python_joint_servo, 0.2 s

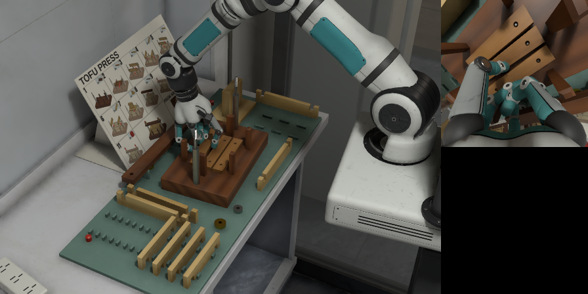R joints 12 50 89 -5 57 -5, 566 -126 840, -29 -1 -96, 96 -7 -28, 43, tips 0 -29 147, -20 7 93, 21 23 146, -17 23 147, 12 4 123. Torso joints 701. Base. Camera 10 1234 1960, 28 -74 -61, -94 -35 0
arm.servo_j([0.212, 0.879, 1.554, -0.079, 0.991, -0.094])
arm.gripper.move(0.043)
arm.move_thumb(0.000, -0.029, 0.147)
arm.move_index(-0.020, 0.007, 0.093)
arm.move_middle(0.021, 0.023, 0.146)
arm.move_ring(-0.017, 0.023, 0.147)
arm.move_little(0.012, 0.004, 0.123)
torso.move(0.701)
base.move(0.000, 0.000, 0.000)

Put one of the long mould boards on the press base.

arm.servo_j([0.213, 0.875, 1.561, -0.081, 0.987, -0.095])
arm.gripper.move(0.042)
arm.move_thumb(0.000, -0.029, 0.146)
arm.move_middle(0.018, 0.023, 0.146)
arm.move_little(0.013, 0.005, 0.122)
